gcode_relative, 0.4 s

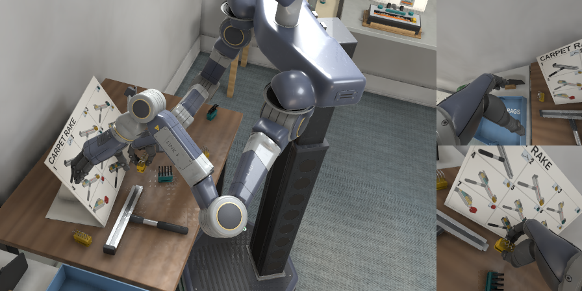R 405 -67 103, 0 0 -100, 90 -44 0, 17, tips 15 31 124, 23 64 125, 6 63 125, -10 42 56, -22 41 52. L 534 189 360, 0 0 -100, -100 0 0, 96, tips 15 12 123, 21 -106 124, 4 -106 125, -13 -107 122, -28 -104 102. Base. Camera 525 1011 1238, -24 -68 -69, -97 24 10

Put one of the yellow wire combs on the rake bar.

T1 G91 G1 X1.0 Y-1.2 Z-6.8 A0.0 B0.0 C0.2 S2.8
